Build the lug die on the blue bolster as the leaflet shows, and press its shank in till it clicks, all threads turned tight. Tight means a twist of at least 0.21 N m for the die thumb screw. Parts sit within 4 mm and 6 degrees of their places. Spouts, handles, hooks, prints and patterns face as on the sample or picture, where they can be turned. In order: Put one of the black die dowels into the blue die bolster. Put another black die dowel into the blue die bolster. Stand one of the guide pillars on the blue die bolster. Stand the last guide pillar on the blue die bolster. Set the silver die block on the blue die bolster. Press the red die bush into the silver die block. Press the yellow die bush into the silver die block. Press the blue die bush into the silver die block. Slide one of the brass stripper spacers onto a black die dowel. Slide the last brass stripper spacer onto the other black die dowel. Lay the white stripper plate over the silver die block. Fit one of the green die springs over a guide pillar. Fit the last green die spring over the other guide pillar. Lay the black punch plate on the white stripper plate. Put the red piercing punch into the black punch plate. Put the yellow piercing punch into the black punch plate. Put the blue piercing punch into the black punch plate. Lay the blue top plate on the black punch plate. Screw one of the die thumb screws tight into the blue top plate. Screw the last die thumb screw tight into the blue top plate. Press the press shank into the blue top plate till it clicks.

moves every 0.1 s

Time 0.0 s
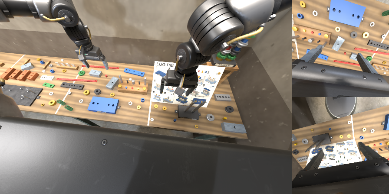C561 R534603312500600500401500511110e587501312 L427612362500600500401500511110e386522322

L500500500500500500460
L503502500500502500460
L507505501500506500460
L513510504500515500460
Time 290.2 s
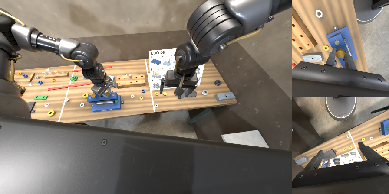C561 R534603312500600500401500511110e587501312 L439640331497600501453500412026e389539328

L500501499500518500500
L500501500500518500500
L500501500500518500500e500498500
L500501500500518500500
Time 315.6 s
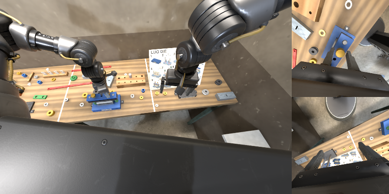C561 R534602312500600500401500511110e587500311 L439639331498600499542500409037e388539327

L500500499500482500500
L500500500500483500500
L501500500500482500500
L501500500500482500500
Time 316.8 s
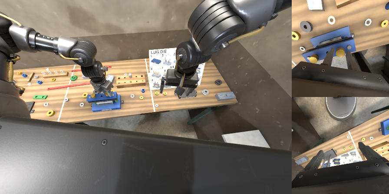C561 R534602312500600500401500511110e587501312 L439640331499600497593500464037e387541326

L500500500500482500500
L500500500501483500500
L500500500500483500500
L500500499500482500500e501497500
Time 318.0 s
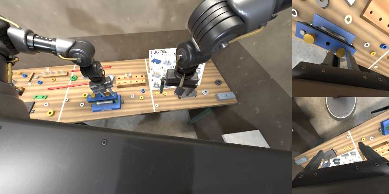C561 R534602312500600500401500511110e587501312 L439640331501600497592500540037e385542325

L500500500500483500500
L500500500500482500500
L500500499500482500500
L500500500500483500500
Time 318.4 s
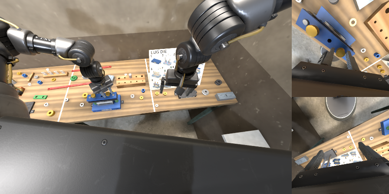C561 R534602312500600500401500511110e587501312 L439640331502600497579500562037e385543325

L500500500500482500500
L500500500500483500500
L500500499500489500500e500496500
hold
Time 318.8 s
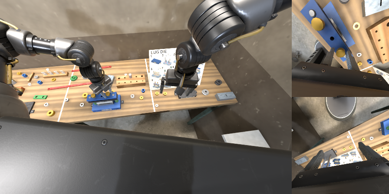C561 R534602312500600500401500511110e587501312 L439640331502600498563500578037e384543325

L500499500
hold
hold
hold
L500500500500493500500
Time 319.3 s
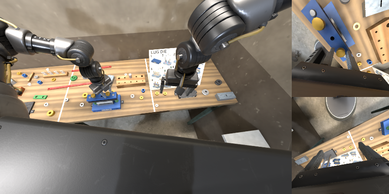C561 R534602312500600500401500511110e587501312 L439640331502600498563500578037e384542325

L501500500500486500500
L501500500500482500500
L500500500500482500500
L500500500500482500500
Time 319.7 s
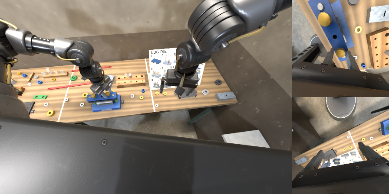C561 R534602312500600500401500511110e587501312 L439640331503600498547500588037e384543324

L500500500500482500500
L500500500500482500500
L500500500500482500500
L500499500500482500500
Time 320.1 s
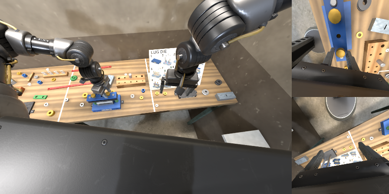C561 R534602312500600500401500511110e587501312 L439640331503600499522500597037e383544324

L500499500500483500500
L500500500500483500500
L500500500500482500500
L500500500500482500500e503497501
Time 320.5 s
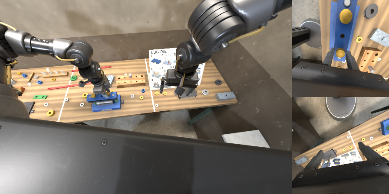C561 R534602312500600500401500511110e587501312 L439640331503600500494500600037e383544324

L501500500500482500500
L501500500500482500500
L500500499500482500500
L499500500500482500500
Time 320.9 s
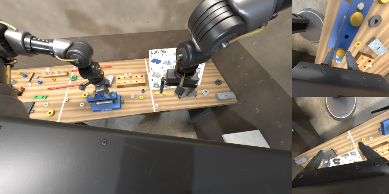C561 R534602312500600500401500511110e587501311 L439640331503600501468500595037e383544324

L500500500500483500500
L500500500500482500500
L500500500500482500500
L500499500500482500500
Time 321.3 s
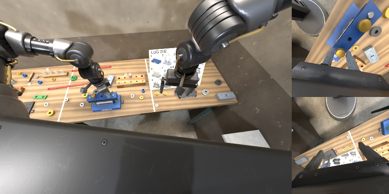C561 R534602312500600500401500511110e587501311 L439640331503600502445500584037e383544324

L500499500500483500500
L500500500500482500500
L500500500500482500500
L500500500500482500500
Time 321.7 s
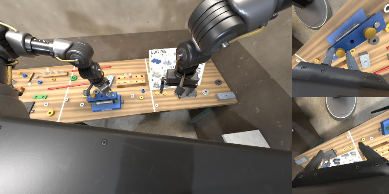C561 R534602312500600500401500511110e587501312 L439639331502600502425500566037e383545324

L500500500500483500500
L500500499500483500500e504496502
L500500500500482500500
L500499500500482500500
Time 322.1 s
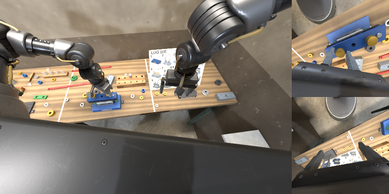C561 R534602312500600500401500511110e587501312 L439640331502600503411500546037e384545324

L500500500500482500500
L500500500500482500500
L500500500500483500500
L500500500500490500500
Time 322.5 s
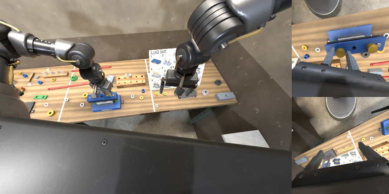C561 R534602312500600500401500511110e587501312 L439640331501600503402500522037e384545325

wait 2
L500500500500500500500
hold
L500499500500500500463
hold
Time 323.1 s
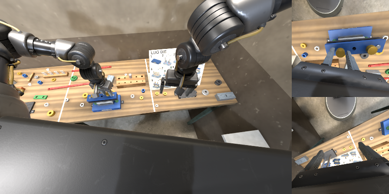C561 R534602312500600500401500511110e587501312 L439640331501600503402500519029e384545325

hold
L500500499
L500500499500504500500
L500500499500511500500
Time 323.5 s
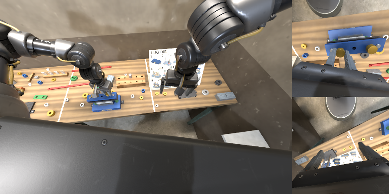C561 R534602312500600500401500511110e587501312 L439640331501600503403500523026e384545324

L500500499500516500500
L500500499500517500500
L500500499500518500500
L500500499500518500500
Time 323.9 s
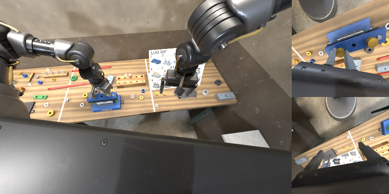C561 R534602312500600500401500511110e587501312 L439640331502600503411500546026e383545324

L500500499500518500500
L500500499500518500500
L500500499500518500500
L500500499500518500500e503496501
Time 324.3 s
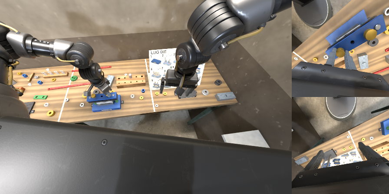C561 R534602312500600500401500511110e587501312 L439640331503600502426500567026e383546324

L500500499500518500500
L500500499500518500500
L500500499500518500500
L500500499500518500500
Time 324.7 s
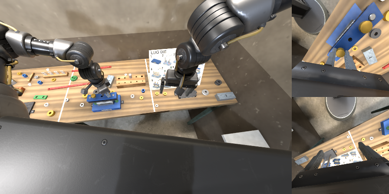C562 R534602312500600500401500511110e587501312 L439640331503600502446500584026e383544324

L500500499500518500500
L500500499500517500500
L500500499500517500500
L500500499500518500500
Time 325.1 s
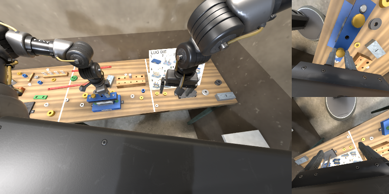C561 R534602312500600500401500511110e587501312 L439640331503600501468500595026e383545324

L500500499500518500500
L500500499500518500500
L500500499500518500500
L500500500500518500500
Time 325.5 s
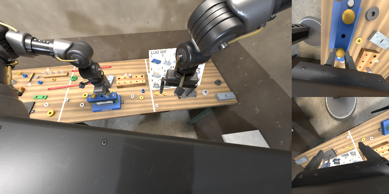C561 R534602312500600500401500511110e587501312 L439640331503600500494500600026e383545324

L500500500500518500500e503498501
L500500499500518500500
L500500499500518500500
L500500499500517500500
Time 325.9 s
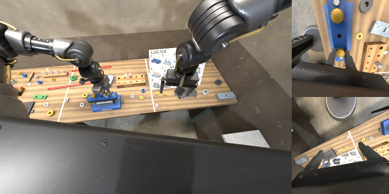C562 R534602312500600500401500511110e587500311 L439639331503600499520500598026e383544324

L500500499500517500500
L500500499500518500500
L500500499500518500500
L500500499500518500500e502497501
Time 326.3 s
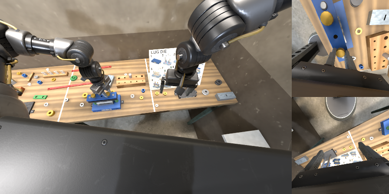C561 R534602312500600500401500511110e587501311 L439640331503600498543500590026e383544324

L500500499500518500500
L500500499500518500500
L500500499500518500500
L500500499500518500500
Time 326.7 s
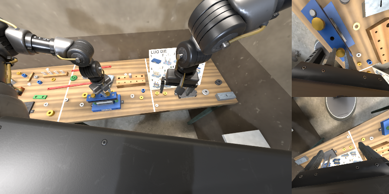C561 R534601312500600500401500511110e587500311 L439639331502600498565500576026e384542324

L500500499500518500500
L500500499500518500500
L500500499500518500500
L500500499500517500500
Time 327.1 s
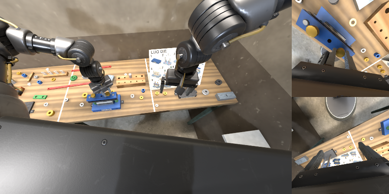C561 R534602312500600500401500511110e587500311 L439639331501600498582500557026e385542325

L500500499500517500500e504495502
L500500499500518500500
L500500500500518500500
L500500500500518500500
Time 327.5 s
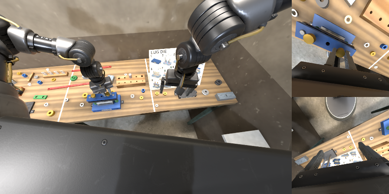C561 R534602312500600500401500511110e587501312 L439640331501600497594500534026e386542325

L500500499500518500500
L500500499500518500500
L500500499500518500500
L500500500500518500500
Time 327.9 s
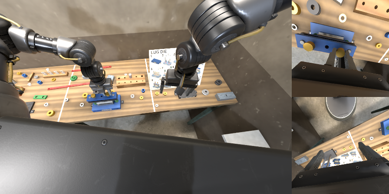C561 R534602312500600500401500511110e587501311 L439640331500600497600501509026e386541326

L500500499500518500500
L500500499500518500500
L500500499500517500500
L500500500500518500500
